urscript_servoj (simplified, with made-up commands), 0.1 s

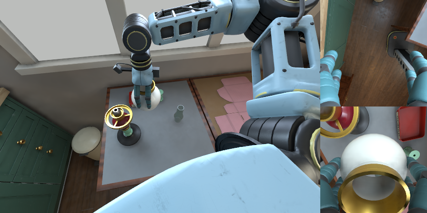R joints 118 42 -111 115 108 -81 100, 413 -131 256, 0 0 -100, 84 -54 0, 97, tips 19 -57 131, 19 56 132, -19 56 131, -19 -55 132. L joints 29 134 -12 102 -47 102 -90, 299 457 461, 0 0 -100, 0 -100 0, 112, tips 19 66 131, 19 -66 131, -19 -66 131, -19 66 131. Torso joints 753. Base. Head -28 56. Camera 115 -33 621, 49 -27 -83, -47 -88 0
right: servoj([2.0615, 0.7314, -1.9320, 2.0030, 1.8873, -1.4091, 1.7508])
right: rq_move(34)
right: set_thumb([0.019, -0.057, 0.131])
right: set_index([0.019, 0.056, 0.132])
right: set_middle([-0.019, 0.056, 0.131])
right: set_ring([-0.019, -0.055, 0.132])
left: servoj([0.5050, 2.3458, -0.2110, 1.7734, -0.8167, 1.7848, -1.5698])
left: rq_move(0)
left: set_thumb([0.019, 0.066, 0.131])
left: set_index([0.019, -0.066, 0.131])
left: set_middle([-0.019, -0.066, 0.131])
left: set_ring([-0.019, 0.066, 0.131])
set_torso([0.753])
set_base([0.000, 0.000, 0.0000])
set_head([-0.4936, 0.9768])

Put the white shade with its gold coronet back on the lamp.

right: servoj([2.1246, 0.5947, -1.8351, 1.8998, 2.0185, -1.4923, 1.7957])
right: rq_move(68)
right: set_thumb([0.019, -0.043, 0.133])
right: set_index([0.019, 0.034, 0.133])
right: set_middle([-0.019, 0.034, 0.133])
right: set_ring([-0.019, -0.034, 0.133])
left: servoj([0.5073, 2.3447, -0.2135, 1.7750, -0.8176, 1.7837, -1.5699])
set_base([0.000, 0.000, 0.0002])
set_head([-0.4906, 0.9768])
